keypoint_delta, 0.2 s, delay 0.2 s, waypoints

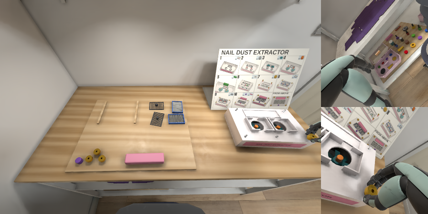R 588 427 220, -1 100 -1, 42 1 91, 16, tips 12 25 104, 21 53 105, 5 55 105. L -332 839 -105, 0 100 0, 0 0 -100, 81, tips 13 10 103, 18 -89 104, 3 -89 105. Base. Head 0 38. Camera 1308, 0 75 66, 100 0 0

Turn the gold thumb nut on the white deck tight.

R500501499495499527505499476t502512497i498493498m500492498 L498501500502499500502499500 B500500499 E496499
